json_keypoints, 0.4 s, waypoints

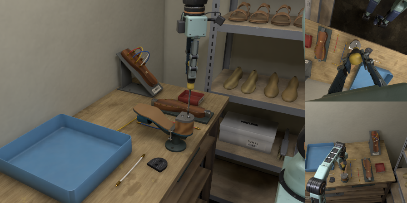R 437 -172 324, -1 0 -100, -57 82 0, 31. Base. Camera 127 677 657, 42 -79 -45, -88 -47 0
{"arm": {"points": [437.7, -171.8, 443.7, 451.5, -192.6, 323.6, 422.5, -151.2, 323.7]}, "base": [0.0, 0.0, 0.000]}

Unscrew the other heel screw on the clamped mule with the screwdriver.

{"arm": {"points": [444.3, -171.1, 443.8, 437.7, -191.3, 323.9, 449.3, -151.7, 323.7]}}
